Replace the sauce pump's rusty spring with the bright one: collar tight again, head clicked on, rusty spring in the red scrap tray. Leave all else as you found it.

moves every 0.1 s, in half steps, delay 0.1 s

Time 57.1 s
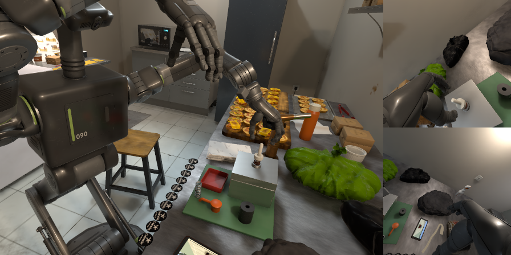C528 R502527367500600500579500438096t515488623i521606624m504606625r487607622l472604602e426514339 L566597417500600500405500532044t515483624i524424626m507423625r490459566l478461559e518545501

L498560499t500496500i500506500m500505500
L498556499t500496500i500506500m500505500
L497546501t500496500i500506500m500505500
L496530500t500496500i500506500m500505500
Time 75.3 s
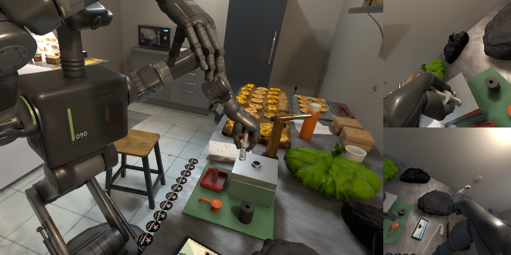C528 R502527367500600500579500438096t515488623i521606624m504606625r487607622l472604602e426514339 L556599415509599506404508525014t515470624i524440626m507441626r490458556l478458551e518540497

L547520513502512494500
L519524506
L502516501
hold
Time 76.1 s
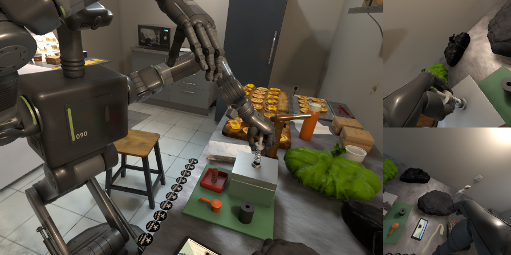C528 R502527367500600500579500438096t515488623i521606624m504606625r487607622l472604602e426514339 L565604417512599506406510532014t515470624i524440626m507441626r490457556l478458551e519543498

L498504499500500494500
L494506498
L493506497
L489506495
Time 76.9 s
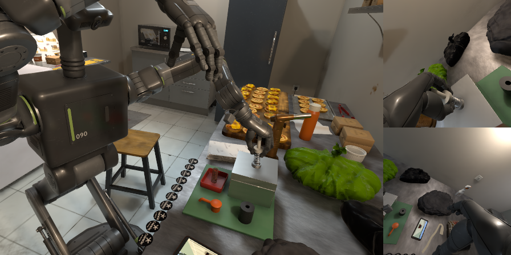C528 R502527367500600500579500438096t515488623i521606624m504606625r487607622l472604602e426514339 L564607417512599505406510532014t515470624i524440626m507441626r490457556l478458551e520544498

L506506502494500510500
L503508503495500507500
L500508500498500506500
L499508502
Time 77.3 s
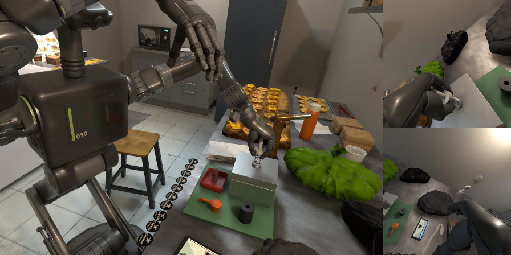C528 R502527368500600500579500438096t515488623i521606624m504606625r487607622l472604602e426514339 L565610417507600502405506531014t515470624i524440626m507441626r490457556l478458551e520546500

L500508500
L497510501499500502500
L498510499t502487496i498507497
L499510502
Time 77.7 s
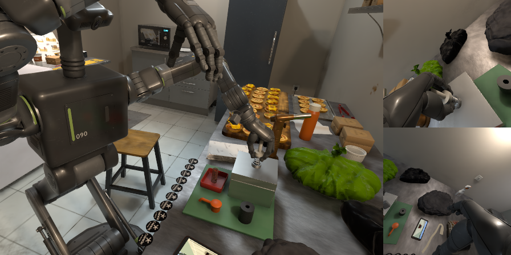C528 R502527367500600500579500438096t515488623i521606624m504606625r487607622l472604602e426514339 L565612417505600502405504531014t515470624i524440626m507441626r490457556l478458551e520547499

L499508502499500502500
L497508501t501491498i499505499m499505498
L498508499497500501500t500491498
L498510499
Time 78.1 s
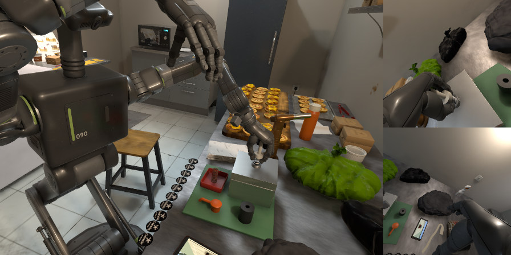C528 R502527367500600500579500438096t515488623i521606624m504606625r487607622l472604602e426514339 L566614417504600501405504531015t516470624i524440626m506441626r490457556l478458551e520548499

L499510502499500502500
L499510502
hold
L498496499t500489497i499505498m500505498
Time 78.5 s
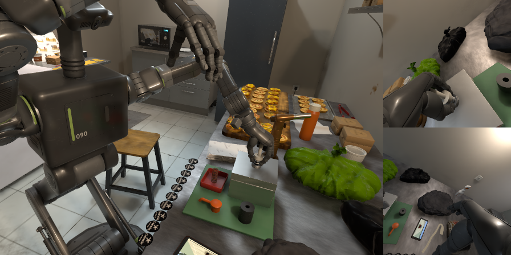C528 R502527368500600500579500438096t515488623i521606624m504606625r487607622l472604602e426514339 L566616418503600500405503531015t515470624i524440626m506441626r490457556l478458551e520548499

Lt500488497i499506498
hold
L496498498m500506498
hold
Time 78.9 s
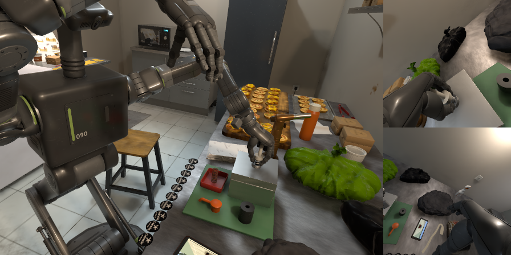C528 R502527367500600500579500438096t515488623i521606624m504606625r487607622l472604602e426514339 L566616417503600500405503531014t515470624i524440625m506441626r490457556l478458551e520548499

hold
Lt500491498i499505498m500505498
Lt500497499i500502499m500502499
Lt500501500i500499500m500499500
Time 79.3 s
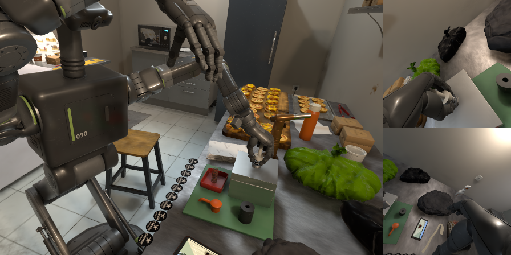C528 R502527367500600500579500438096t515488623i521606624m504606625r487607622l472604602e426514339 L566616417503600500405503531015t515471625i524440625m506441626r490457556l478458551e520548499

Lt500501500
Lt500501500i500498500m500498500
Lt500502500i500497500m500497500
Lt500505500i500493500m500493500r500501501l500500501
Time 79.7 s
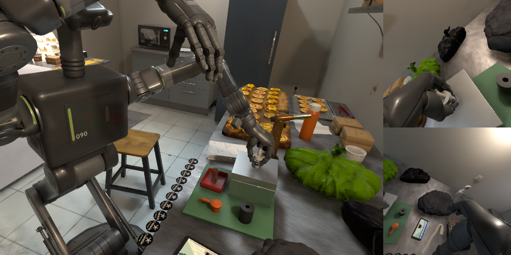C528 R502527367500600500579500438096t515488623i521606624m504606625r487607622l472604602e426514339 L566616417503600501405503531019t515473625i524438625m506439626r490457556l478458551e520548499

Lt500510500i500489500m500487499r500502504l501502503
Lt500514500i500485500m500484500l501503504
Lt500516500i499483500m500483500r500502506l500501503
Lt500511500m500488500r500500504l500501502
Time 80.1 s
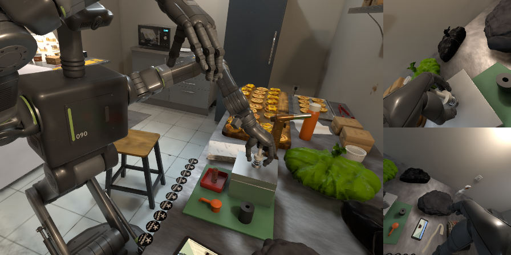C528 R502527367500600500579500438096t515488623i521606624m504606625r487607622l472604602e426514339 L566616417503600501405503531049t515486625i524423626m506422626r490459560l478460555e520548499

Lt500505500r500500503l500500502
Li500498500r500500502
Lr500500502l500500502
L497494501r500500502
L497480501500498500500r500500502l500500502
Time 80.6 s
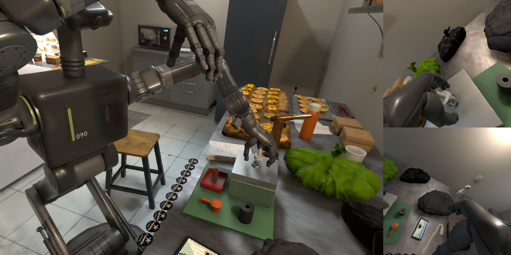C528 R502527367500600500579500438096t515488623i521606624m504606625r487607622l472604602e426514339 L566616417503600500405503531060t515491625i524416626m507416625r490459564l478461557e520548499

L496460498500496500500
L496438494500494500500l501500502
L494424489500494500500
L486436470499494502500
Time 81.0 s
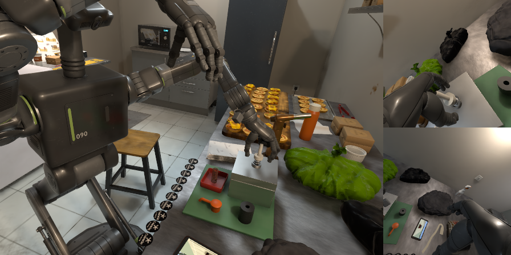C528 R502527367500600500579500438096t515488623i521606624m504606625r487607622l472604602e426514339 L565605417503600500404503528060t515491625i524416626m507415625r490459566l479461559e519544499

L477458447499494502500
L470490422499494502500
L465516407500494500500e521476409
L464544405500494500500e523490399
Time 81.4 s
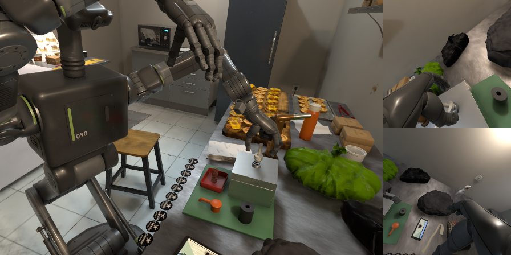C528 R502527367500600500579500438096t515488623i521606624m504606625r487607622l472604602e426514339 L560602403502600500403502524060t515491625i524416626m506415625r490459566l479461559e521537485

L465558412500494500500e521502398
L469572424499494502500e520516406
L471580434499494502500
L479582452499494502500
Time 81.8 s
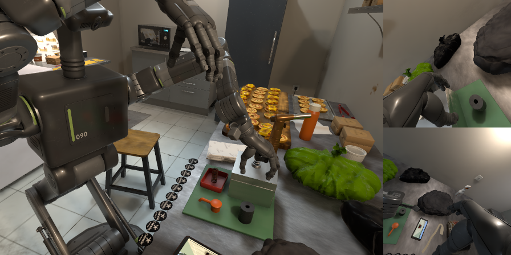C528 R502527367500600500579500438096t515488623i521606624m504606625r487607622l472604602e426514339 L555614388501600500402501520060t515491625i524416626m506415625r490459566l479461560e525539466

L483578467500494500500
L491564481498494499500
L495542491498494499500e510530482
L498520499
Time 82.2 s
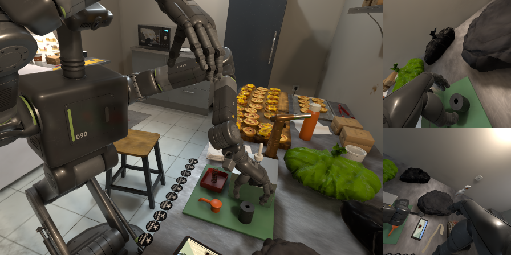C528 R502527367500600500579500438096t515488623i521606624m504606625r487607622l472604602e426514339 L553629382500600500401500516060t515491625i524416626m506415625r490459566l479461560e527545457

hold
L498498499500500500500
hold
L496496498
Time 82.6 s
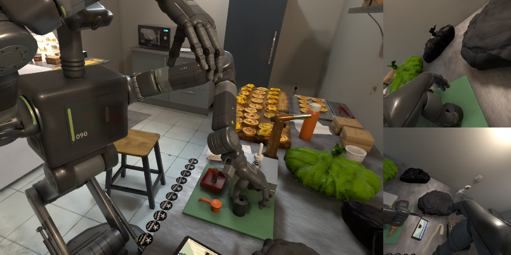C528 R502527368500600500579500438096t515488623i521606624m504606625r487607622l472604602e426514339 L553631382500600500401500515060t515491625i524416626m506415625r490459566l479461560e528547456

L495492502500502500500
L492486510500508500500
L489484521500514500500
L482490532500518500500
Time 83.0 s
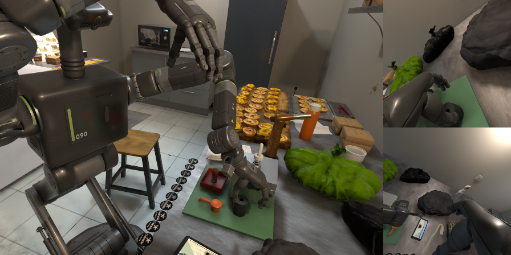C528 R502527367500600500579500438096t515488623i521606624m504606625r487607622l472604602e426514339 L552629384500600500402500520060t515491625i524416626m506415625r490459566l479461560e528545460

L482500533500518500500
L485508524500516500500
L492510514500512500500
L495504502500508500500
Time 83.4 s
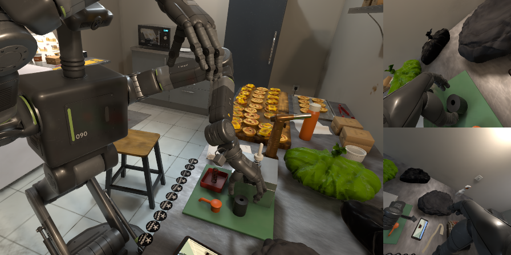C528 R502527368500600500579500438096t515488623i521606624m504606625r487607622l472604602e426514339 L549631389500600500405500530060t515491625i524416626m506415625r490459566l479461560e528546467

hold
hold
L497498501
Lt500499500i500502500m500502500
L497510501t500496500i500504500m500505500
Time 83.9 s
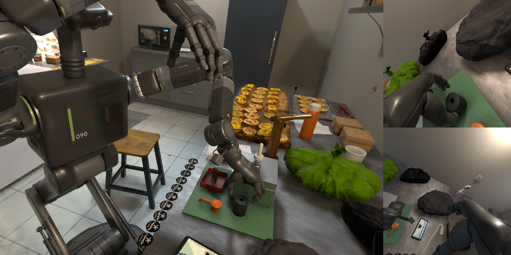C528 R502527367500600500579500438096t515488623i521606624m504606625r487607622l472604602e426514339 L549631389500600500405500532060t515491625i524416626m506416625r490459566l479461560e528546468

L497524501i500504500m500505500
L498532499t500496500i500505500m500505500
L498528499t500496500i500505500m500505500
L498522499i500505500m500505500
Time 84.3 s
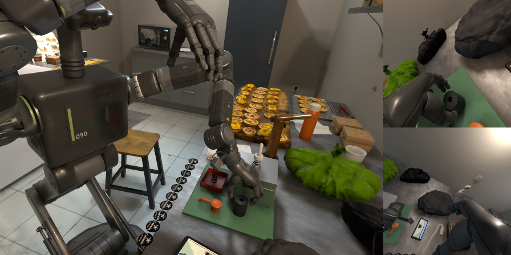C528 R502527367500600500579500438096t515488623i521606624m504606625r487607622l472604602e426514339 L549637389500600500405500532050t515487625i524422626m506422626r490459566l479461559e529549466

L497514501t500496500i500505500m500505500
Lt500496500i500506500m500505500
Lt500496500i500506500m500505500
Lt500495500i500506500m500501500
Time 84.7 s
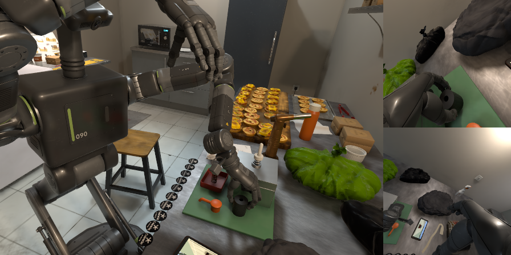C528 R502527367500600500579500438096t515488623i521606624m504606625r487607622l472604602e426514339 L549639389500600500405500532041t515483625i524427626m506427626r490459566l479461559e529550465

Lt500496499i500502499m500502499
Lt501487498i499505499m500506498r500500498l500500498
Lt502479496i499508498m499510497r500500497
Lt502477495i499510498m499510497l501500497
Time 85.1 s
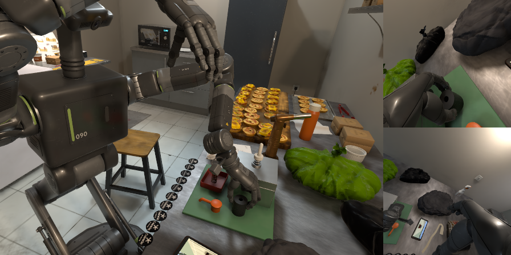C528 R502527367500600500579500438096t515488623i521606624m504606625r487607622l472604602e426514339 L549639389500600500405500532039t515482624i524429625m506428625r490459565l479461559e529550465

Lt502477494i499512497m500512496r500500497
Lt502477495r500500497l501500498
L497488501500492500500t502478495i498513497l500500498
L497468501500480500500i498512497r500500497l500500498
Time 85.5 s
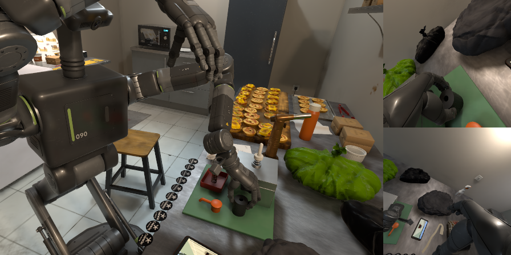C528 R502527367500600500579500438096t515488623i521606624m504606625r487607622l472604602e426514339 L549638389500600501405500531037t515481624i524429625m507428625r490460561l479461555e529549465

L500442500498470499500
L499416502498466499500r500499497l500499498
L498400504500466500500t501483497i499509498m499509498l500499498e484454502
L500388504500466500500e481454503
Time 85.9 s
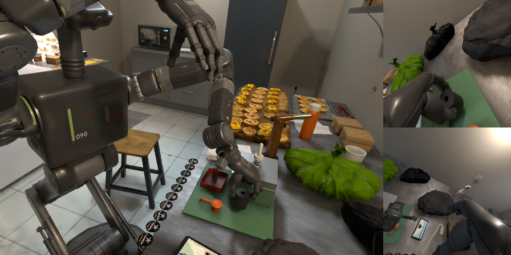C528 R502527368500600500579500438096t515488623i521606624m504606625r487607622l472604602e426514339 L549624390500600500400500509037t515481624i524429625m506428625r491459558l479460553e527542464

L503384508500466500500t501481496i499510498m499510497r499499498l500499498e479452504
L504382510500466500500t502478495i498511498m500511497e475448503
L505382513500466500500t502477494i498512497e476452501
L508382516503466499500r500498499e476456501
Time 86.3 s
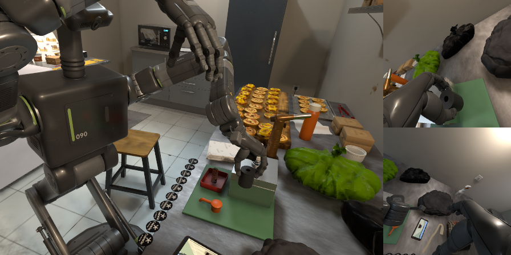C528 R502527367500600500579500438096t515488623i521606624m504606625r487607622l472604602e426514339 L551604391500600499401500488037t515481624i524429626m506429625r490458556l478459551e522532465

L509386519503466499500t502477495m500511496
L512386522500468500500
L513386527500466500500e477466499
L517388533500466500500e487482499
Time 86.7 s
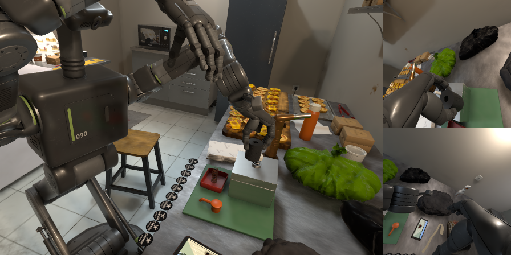C528 R502527367500600500579500438096t515488623i521606624m504606625r487607622l472604602e426514339 L553581396500600499406500465037t515482624i524430625m506429625r490457556l478459551e517524465

L519392536502466501500e494492498
L525398545500466500500e497494497
L527412550501466498500e498498499
L528438553501466498500e499500502
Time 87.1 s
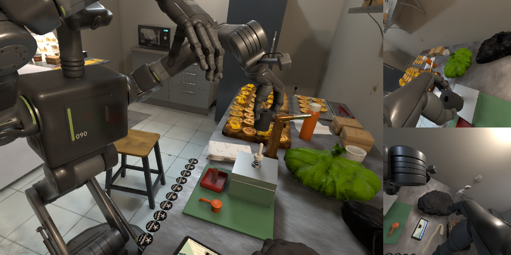C528 R502527367500600500579500438096t515488623i521606624m504606625r487607622l472604602e426514339 L559558405500600499419499441037t515482624i524430625m506429625r490457556l478459551e516523465

L528476553503466499500e502504505
L526522548503466499500e507510509
L521562539500466500500e514522512
L514592528500466500500t501483497i499508498m500508498l500499500e514520508
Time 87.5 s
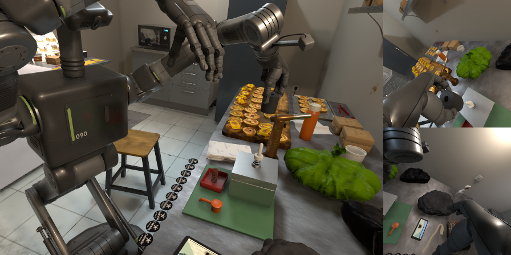C528 R502527367500600500579500438096t515488623i521606624m504606625r487607622l472604602e426514339 L564558414500600500433500426037t515482624i524430625m506429625r490457556l478459551e517525467

L508606516500466500500e516524498
L502610510500466500500t501482496
L498610504500466500500t501483497
L497598501500468500500t501482496i499509498
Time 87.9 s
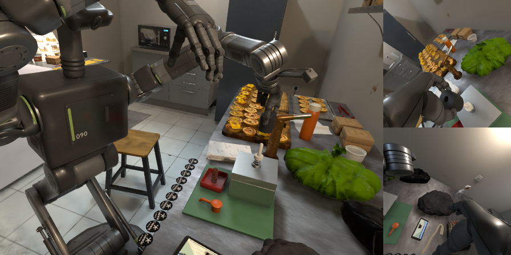C528 R502527367500600500579500438096t515488623i521606624m504606625r487607622l472604602e426514339 L566580417500600500453500412038t515482624i524430625m506429625r490457556l478458551e521531466

L497582501500466500500t501483497
L497556501500466500500t501482496
L496532498501472498500t501483497
L496510498
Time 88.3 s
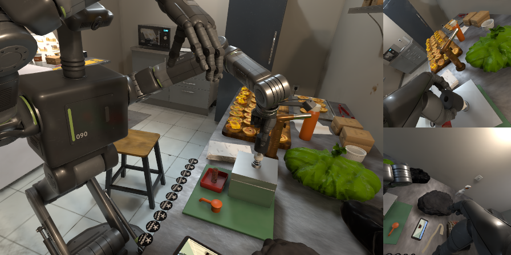C528 R502527367500600500579500438096t515488623i521606624m504606625r487607622l472604602e426514339 L566596418500600500476500403038t515482624i524430625m506429625r490457556l478458551e524537461

L496500498500496500500
hold
L497496501
L497498501
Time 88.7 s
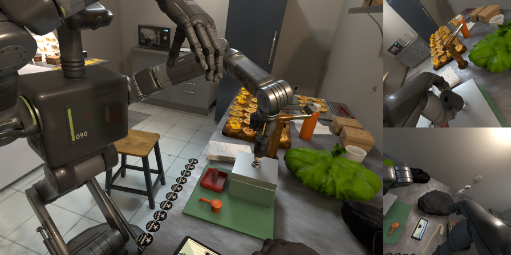C528 R502527367500600500579500438096t515488623i521606624m504606625r487607622l472604602e426514339 L566597418500600500478500402038t515482624i524430625m506429625r490457556l478458551e524537461

L497508501
L496520498
L496532498
L496536500
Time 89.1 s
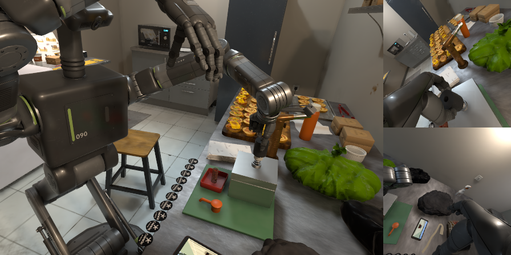C528 R502527367500600500579500438096t515488623i521606624m504606625r487607622l472604602e426514339 L566600418500600500478500402038t515482624i524430625m506429625r490457556l478458551e525538461

L495536502
L496532500
L496524500
L496516500500504500500
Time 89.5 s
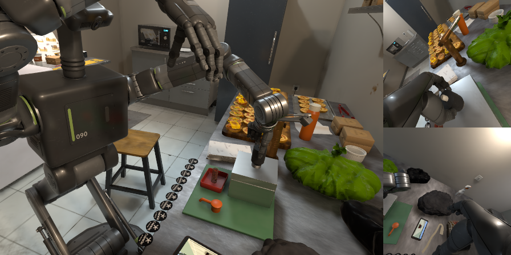C528 R502527367500600500579500438096t515488623i521606624m504606625r487607622l472604602e426514339 L566607418500600500478500402038t515482624i524430625m506429625r490457556l478458551e526541460

L498506499500542500500
L498502499500586500500
L496498500498614499500t502481496i498510498m500509497
L496500500498618499500t502479496i498511498m500510497
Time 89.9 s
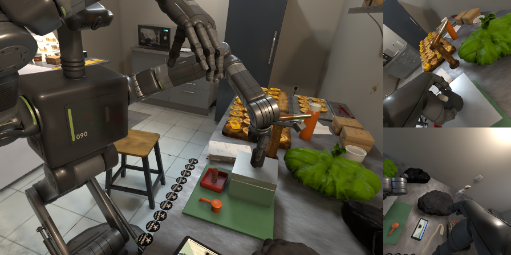C528 R502527367500600500579500438096t515488623i521606624m504606625r487607622l472604602e426514339 L566609418500600500435500424038t515482624i524429625m506429625r490457556l478458551e525539470

L496500500500620500500t501477494i498512497m500511496
L496500500500622500500t500477495e484530617
L496500500500622500500
L496500500500620500500
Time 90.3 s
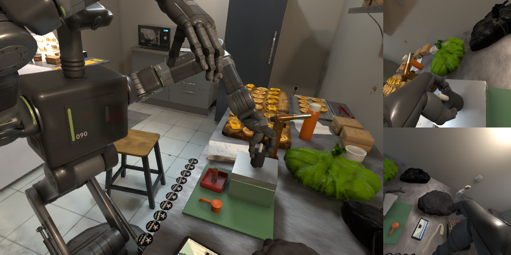C528 R502527367500600500579500438096t515488623i521606624m504606625r487607622l472604602e426514339 L566609418500600500401500486037t516481624i523429625m506429625r490457556l478458551e522543492

L495500502500610500500
L495498502500598500500e474518561
L497500503498590499500
L497498503498584499500
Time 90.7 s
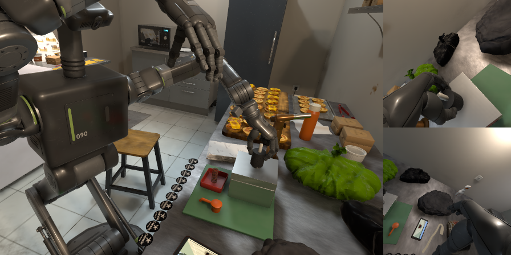C528 R502527367500600500579500438096t515488623i521606624m504606625r487607622l472604602e426514339 L566609417500600501418500557037t516480624i524428626m506428625r490457556l478458551e517548505

L497498503500582500500
L499500502500580500500t499479495i499514497
L498500504499582502500
L498498504499582502500
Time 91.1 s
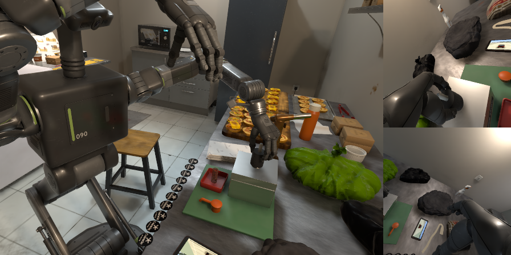C528 R502527367500600500579500438096t515488623i521606624m504606625r487607622l472604602e426514339 L565609417501600500461500592037t516480624i524429626m506428625r490457556l478458551e518552506

L499500502499588502500
L499500502500598500500
L499498502500596500500
L499498502499564502500
